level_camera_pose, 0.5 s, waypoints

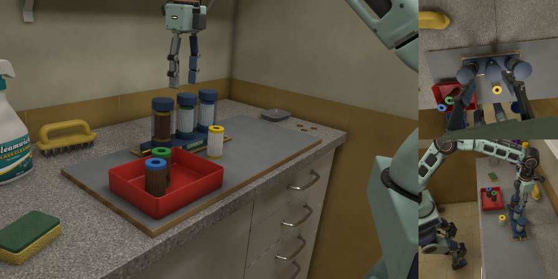R -55 181 900, 1 100 0, 53 -1 85, 72. Base. Camera 1268, 3 36 93, 100 -7 0
R486545475501600500553499585072 B500500500

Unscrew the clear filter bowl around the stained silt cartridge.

R475546463500600500571500571072
